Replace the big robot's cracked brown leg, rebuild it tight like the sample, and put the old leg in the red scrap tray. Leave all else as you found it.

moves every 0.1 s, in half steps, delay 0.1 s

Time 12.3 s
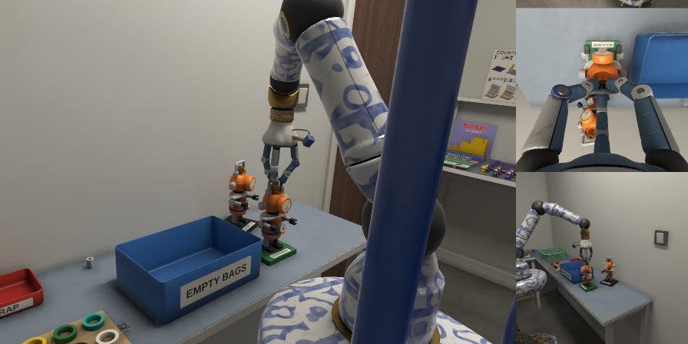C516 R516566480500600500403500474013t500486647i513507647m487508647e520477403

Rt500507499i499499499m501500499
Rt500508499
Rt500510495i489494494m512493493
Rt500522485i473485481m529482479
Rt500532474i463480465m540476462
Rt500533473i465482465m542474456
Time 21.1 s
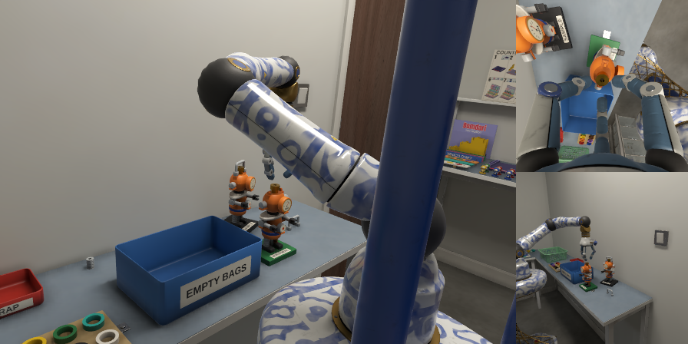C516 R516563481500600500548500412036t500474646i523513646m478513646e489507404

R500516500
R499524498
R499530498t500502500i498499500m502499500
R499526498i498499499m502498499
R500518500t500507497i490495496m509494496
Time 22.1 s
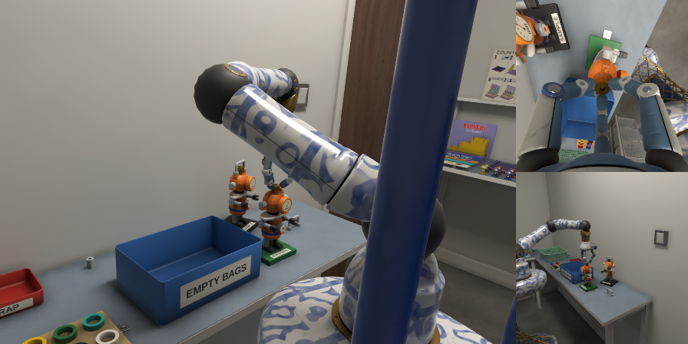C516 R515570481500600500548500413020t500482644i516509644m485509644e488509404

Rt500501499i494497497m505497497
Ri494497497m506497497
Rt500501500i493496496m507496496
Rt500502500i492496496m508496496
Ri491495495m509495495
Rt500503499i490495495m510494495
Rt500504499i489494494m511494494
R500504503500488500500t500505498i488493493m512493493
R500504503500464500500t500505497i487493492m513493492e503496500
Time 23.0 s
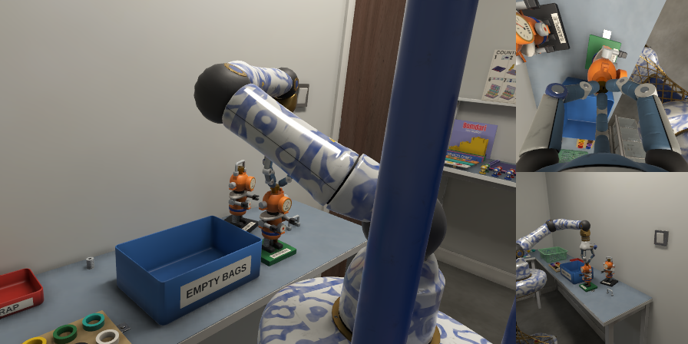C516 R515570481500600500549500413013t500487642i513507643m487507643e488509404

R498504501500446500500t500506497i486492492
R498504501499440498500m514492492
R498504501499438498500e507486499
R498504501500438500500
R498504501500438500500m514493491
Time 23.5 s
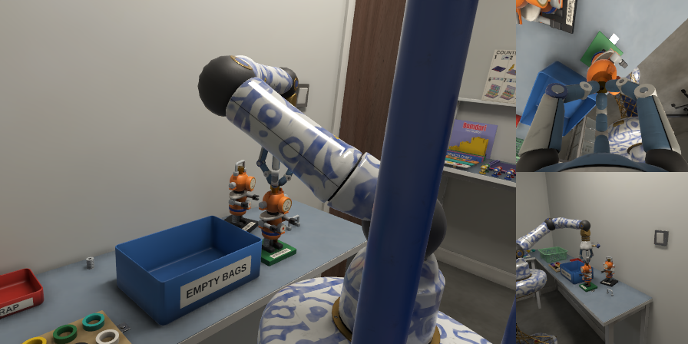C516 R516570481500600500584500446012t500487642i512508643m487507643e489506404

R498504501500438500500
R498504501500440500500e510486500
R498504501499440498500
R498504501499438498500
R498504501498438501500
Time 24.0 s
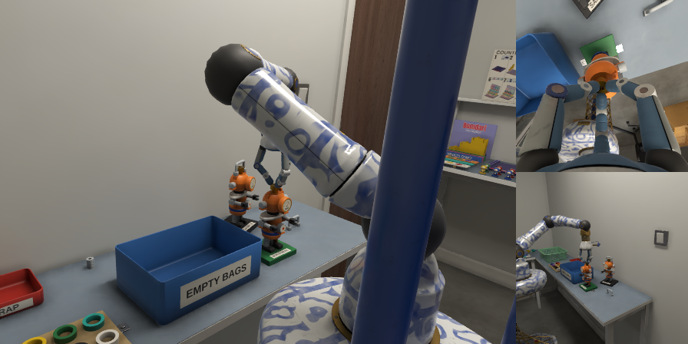C516 R516570481500600500600500497012t500487642i512508643m487507643e492501403

R498504501498452501500e508490501
R498504501500474500500
hold
hold
R498506501499456498500t500505497i488492492m513494492
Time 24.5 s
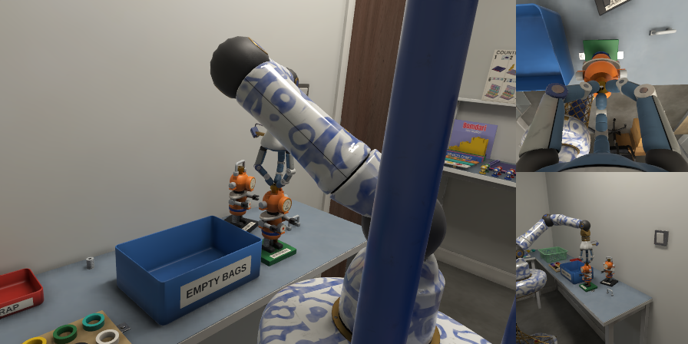C516 R515570481500600500597500524012t500487642i512508643m486506643e494498403

R500506500499412498500t500504498i490493493m512495493
R500506500499392498500t500503499i491494495m511495495e524470498
R499506498497390500500t500502499i492495495m509496495
R499506498497388500500i493496496e528472500
R500506500498388501500t500501500m508497496
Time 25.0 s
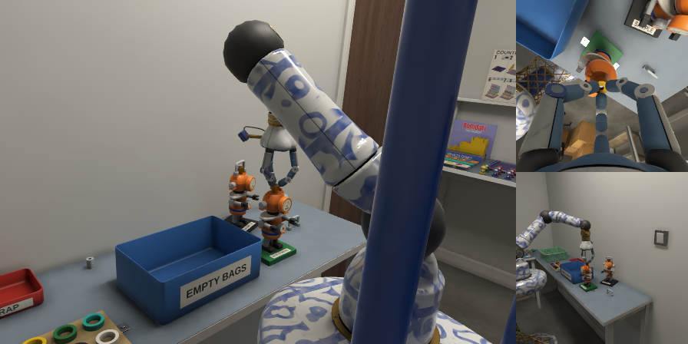C516 R515569481500600500552500586013t500487642i512508643m487506643e499492403

R499506498500388500500
R500506500499390498500e530474502
R500506500499390498500
R500506500497388500500i494496497m507497496e532478505
R502506499498388501500t500501500
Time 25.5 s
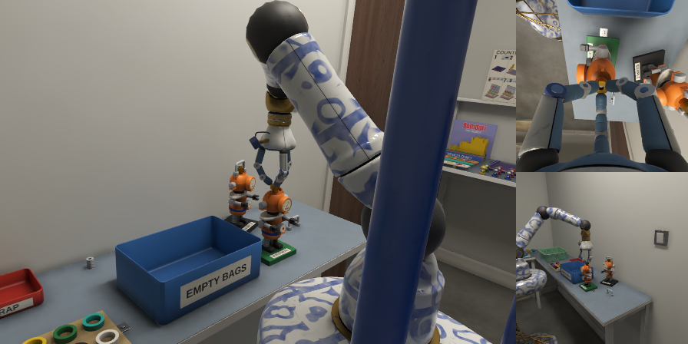C516 R515569481500600500457500590013t500486642i512507643m487506643e508485403

R502508499500388500500e531482506
R501508502500390500500e528484506
R501508502499390498500e529486507
R501508502499388498500e530486509
R501508502500388500500e529488507
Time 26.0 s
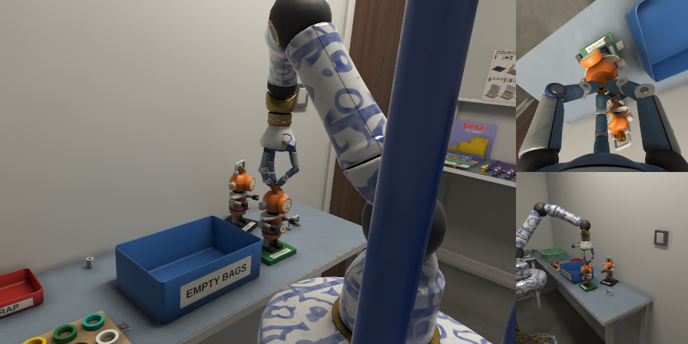C516 R515569481500600500401500513013t500486642i513507643m487506643e516479404

R501508502500390500500e529490507
R501508502500390500500e528492509
R500508503499388498500e526492510
R500508503499396498500e523494510
R500508503500432500500e513498507
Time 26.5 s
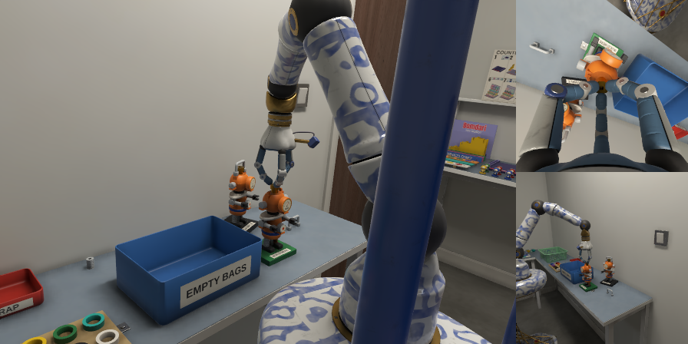C516 R515569481500600500434500425013t500486642i513507643m487506643e524476406

hold
hold
hold
R500508503500498500500t500499501i496497498m505498498
Rt500495503i501500501m500501501
Rt500490504i507504503m494505503
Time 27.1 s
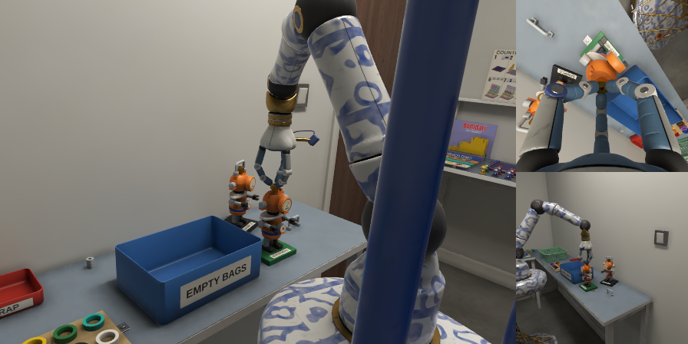C516 R515569481500600500451500413013t500487642i513507643m487507643e526476406

R500508503500508500500t500488505i509505504m491506504
R500508503500544500500t500486505i511506504m490507504
R500508503500584500500t500494502i512506505m494504502
R498506501501606502500t500499500i509505503m498501500e472510497
R500500500501610502500i501501501
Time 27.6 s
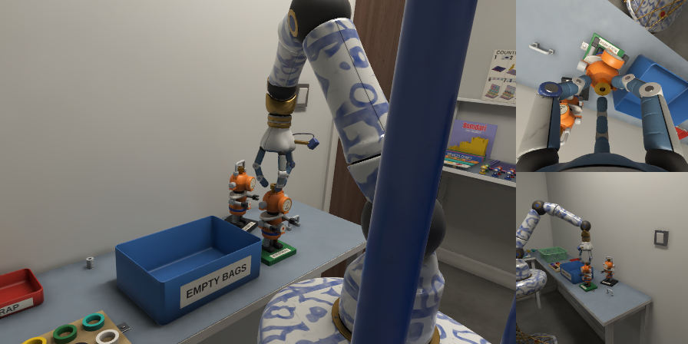C516 R515570481500600500421500439037t500473647i523513647m477513647e524477406

R502498499501610502500i498499500
R501500502500610500500i497499499e469514494
R500500500500610500500
R498500501500608500500
R500500500500608500500e467518494
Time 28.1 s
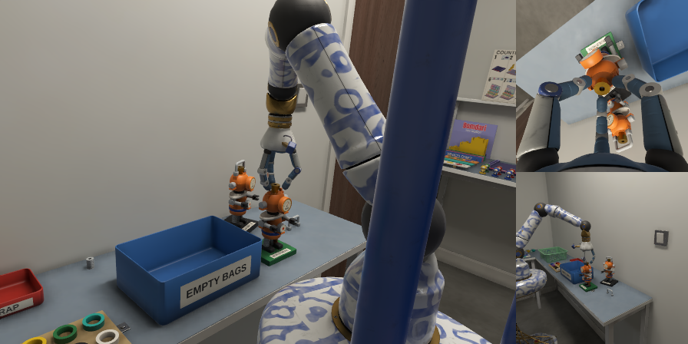C516 R515570481500600500406500533035t500474647i522513647m478513646e516480405

R502500499502610499500
R500500500502610499500
R500500500501608502500e466524496
R501500502501608502500
R500500500500610500500
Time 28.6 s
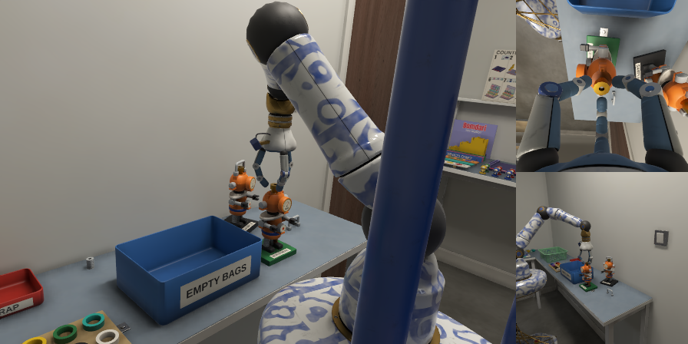C516 R515570481500600500475500597035t500474647i522513647m478513646e508485403

R502498499500610500500e466528499
R500500500503608500500
R500500500503608500500
R502500499500610500500e470534501
R503500500500610500500
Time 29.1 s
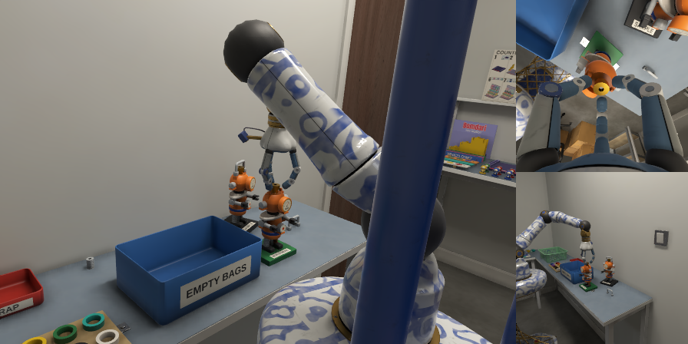C516 R515570481500600500567500574035t500474647i522513647m478513646e499492403

R500500500501608502500e471536503
R500500500501608502500
R500500500500610500500t500503500i498498500m502499500
R501500502500610500500t500505500i496497500m504498500e478536505
R500500500500608500500t500505500
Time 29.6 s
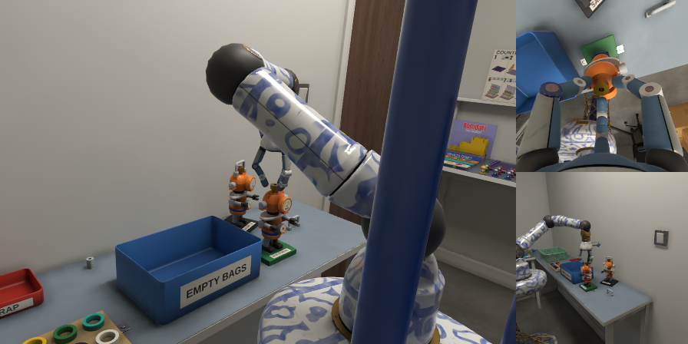C516 R515570481500600500599500484033t500476647i521512647m478512646e492501403

R500500500501608502500t500505500i496497500m504498500
R500500500503610500500t500505500i496497500m504498500e481534505
R500500500500610500500t500505500i496498500m504498500
R500500500500602500500t500501500i495498500m499500500
R503500500500566500500t500503499i496499498m502498499
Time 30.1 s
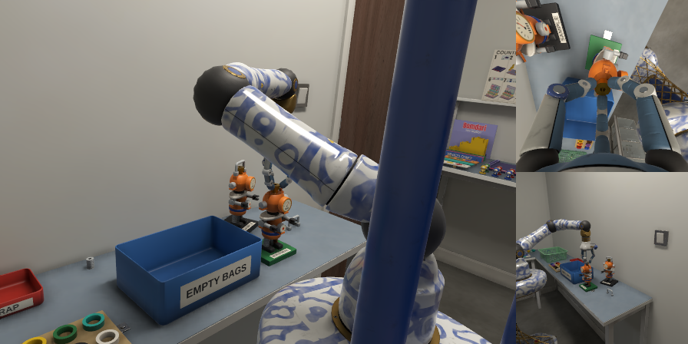C516 R515570481500600500542500409022t500482647i517509647m483510647e487510405

R500500500500518500500t500507497i490496495m509494496e496510501
R499500498500458500500t500511495i486494492m514491493
R499500498500410500500t500508496i489495494m511493494e509476495
R499498498500388500500i489494494m512494494
R502498499499384498500t500509496i488494494m513493494e516468495
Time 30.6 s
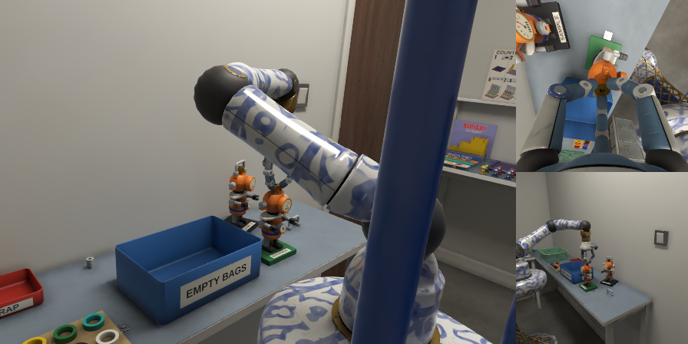C516 R516570481500600500560500420019t500484646i515508646m483510646e488510405

R502498499499384498500t500510495i486493493m515493493
R502498499499384498500t500511494i486493492m515493492
R500498497500384500500e522464495
R503498497500384500500t500511495
R503498497499384498500
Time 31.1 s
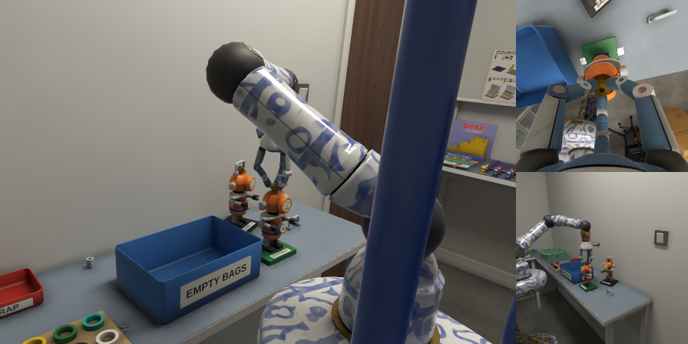C516 R515570481500600500599500512018t500484646i515507646m484509646e493500403

R503500497499384498500e527466499
R503500497499384498500
R504500499499384498500e530468499
R504500499499384498500
R503500500499384498500e534470501
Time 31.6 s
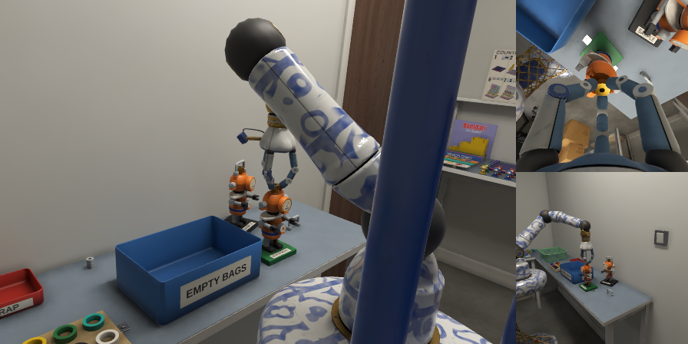C516 R515570481500600500539500592018t500484646i515506646m484510646e500491402

R503500500498386501500
R503500500498386501500i485495493m514492493e535474505
R503500500500384500500
R501500502500384500500
R501500502499384498500e533480506
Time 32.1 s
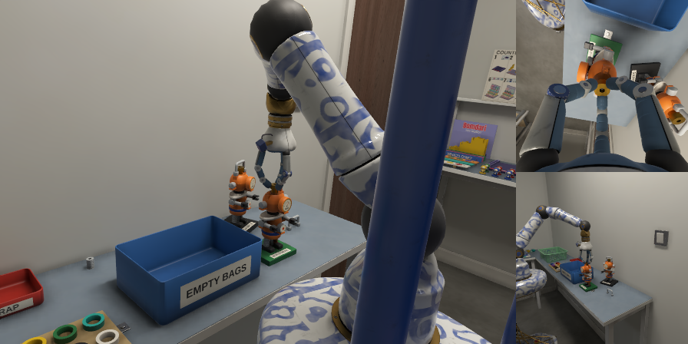C516 R515570481500600500440500580018t500484646i515507646m484510646e509484403

R501500502499384498500
R500500503500384500500
R500502503500386500500e531484506
R498502501500386500500
R497502500500384500500
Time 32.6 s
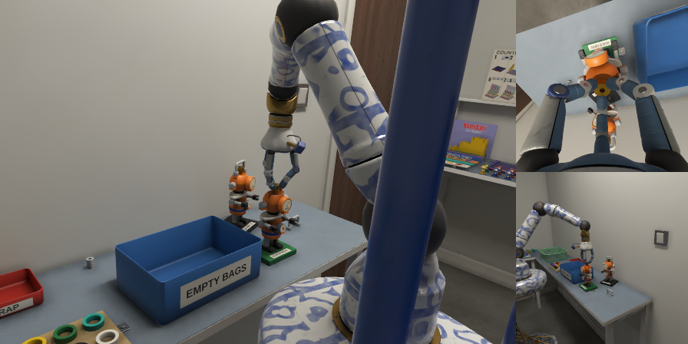C516 R516570481500600500401500489018t500484646i515507646m484510646e518478404

R497502500498384501500e525492506
R497502500497384500500
R496502498499384498500
R496502498500392500500
R496502498498430501500i487494493m516494492
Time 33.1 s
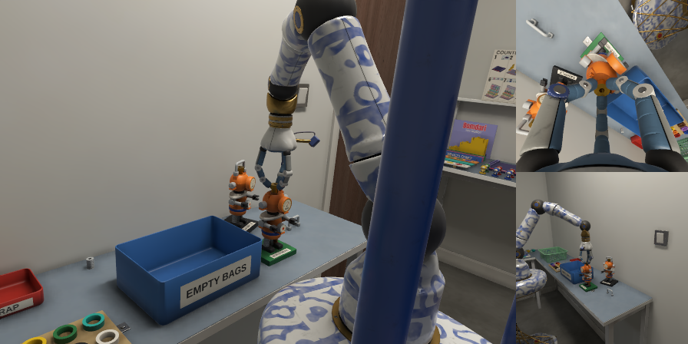C516 R516570481500600500459500409018t500484646i515507646m483509646e526476406

hold
R496502495500496500500
R496502495
hold
Rt500509496i489497495m511495495
Rt500503499i496499499m504498499
R497502497498500501500t500499500i501500500m499500500
Rt500499500i501501500m499501500
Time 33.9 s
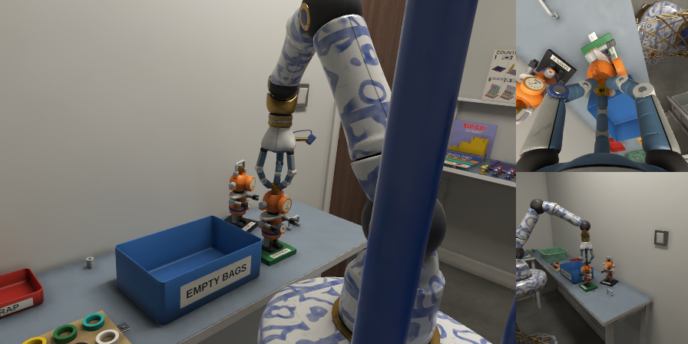C516 R516570481500600501480501402019t500483646i516506646m484510646e528475407

R497502497500510500500t500499500i501501500m498502500
R497502497500548500500t500498500i501502500m498502500e482506497
R499500498500590500500t500495499i504504500m495503500
R498500501500610500500t500494499i504505500m496502500
R501500502500616500500t500495499
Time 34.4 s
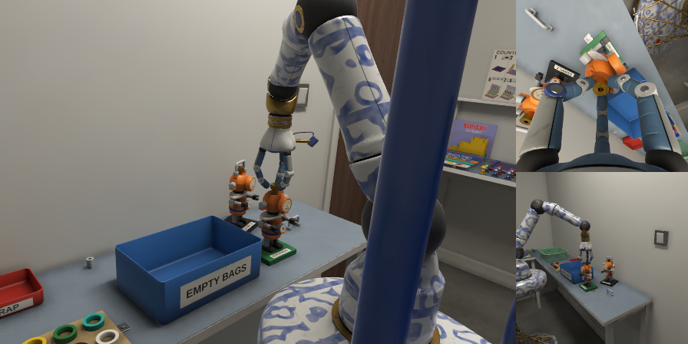C516 R515570480500600500450500413027t500478647i519508646m481512646e525476406

R500500500500616500500t500498500i502503500e468512495
R500500500500614500500
R500500500500614500500
R503500500500616500500e467516494
R501500502502616499500
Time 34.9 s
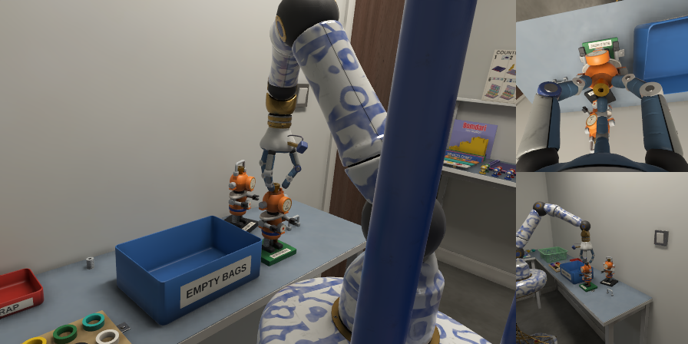C516 R515570481500600500400500499035t500474646i522512646m478513646e518478405

R500500500502614499500
R500500500501614502500e465520495
R500500500501614502500
R500500500500614500500
R501500502500614500500e463528496
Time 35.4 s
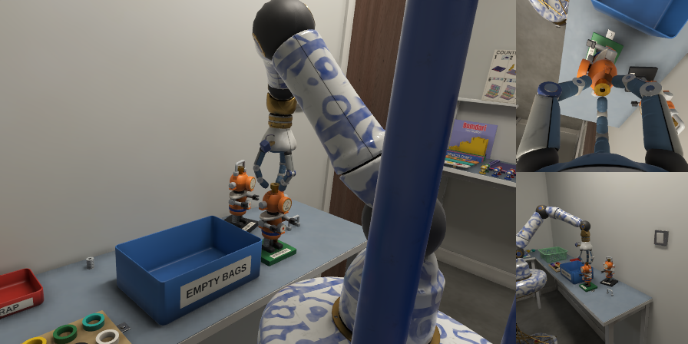C516 R515570481500600500449500586035t500474646i522512646m478513646e509484403

R501498502502616499500
R500500500502616499500
R500500500501614502500e466532499
R503500500501614502500
R500500500501614502500
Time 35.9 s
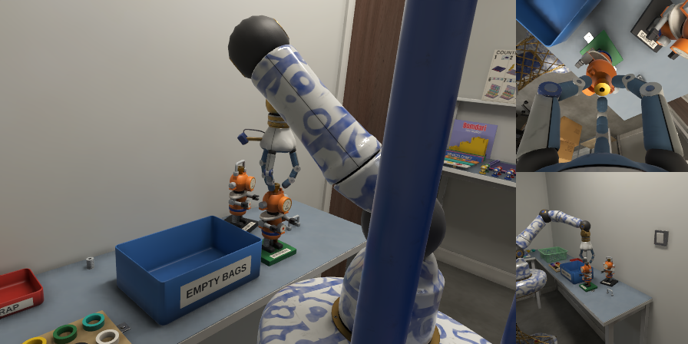C516 R515570481500600500548500588035t500474646i522512646m478513646e500491403

R500500500500616500500e470536501
R500498500500616500500
R498500501500614500500t500502500i498499500m501499500e473538504
R500500500503614500500t500504500i496498500m503498500
R500500500503614500500e477538503
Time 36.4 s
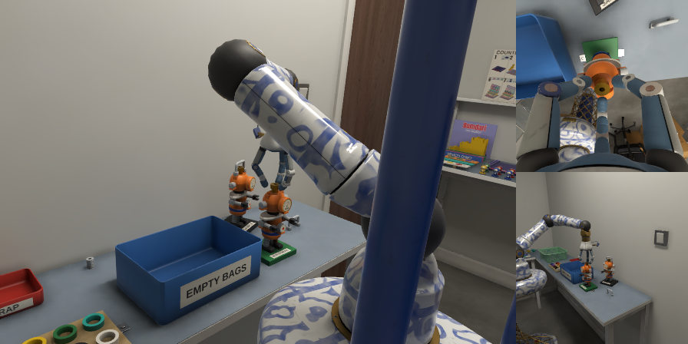C516 R515570481500600500599500513035t500474646i522512646m478513646e493500403

R500500500501614502500t500504500i496498500m503498500
R501500502501616502500t500504500i496498500m503498500
R501500502500616500500t500504500i496498500m503498500e483534508
R500500500500608500500t500504500i496498500m503498500
R498500501500568500500t500504500i500501500m499500500
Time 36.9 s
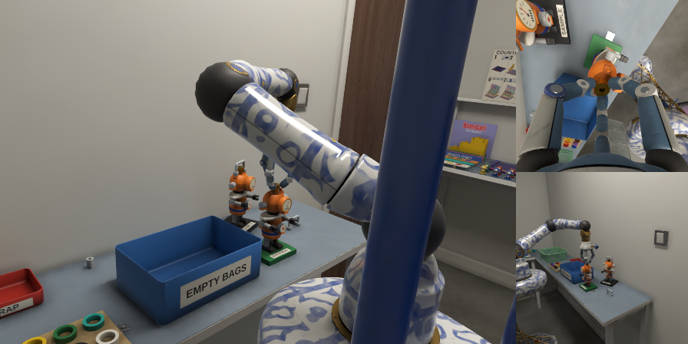C516 R516570481500600500553500415023t500481646i517509647m482510646e488509404

R500500500500518500500t500500501i499500499m500499500
R502500499500458500500t500503498i492496496m506496497e504492499
R502500499500412500500t500508496i486492494m513493494
R500500500500388500500t500511494i484490492m517492492e513470494
R500498500499384498500i486490492
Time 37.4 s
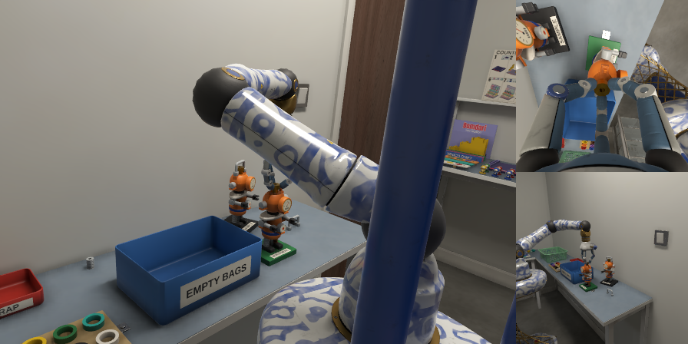C516 R516571481500600500554500416020t500483646i515510646m483509646e488509404

R500498500499384498500e517466496
R500498500497384500500
R500498500498384501500e523466497
R502498499500384500500t500511495
R502500499500384500500
